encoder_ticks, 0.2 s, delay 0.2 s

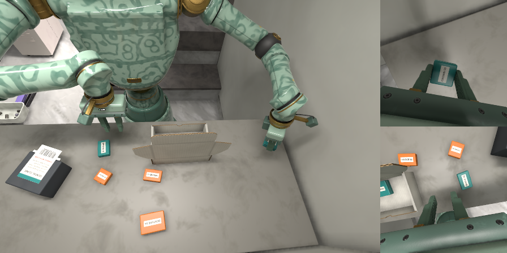R joints 92 23 -87 117 115 -116 135, 413 -49 159, 17 -1 -98, -5 -100 0, 30. L joints 45 63 -31 95 94 -116 109, 497 492 109, 17 20 -96, 81 -59 2, 45. Torso joints 318. Base. Camera 720 113 685, -47 14 -87, 14 99 8
3098,2308,1063,3378,3354,726,3580,30,2556,2766,1698,3130,3114,730,3291,45,318,0,0,2048

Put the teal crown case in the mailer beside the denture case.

3098,2308,1062,3378,3354,726,3580,30,2441,2860,1736,3311,3138,833,3134,43,318,0,0,2048
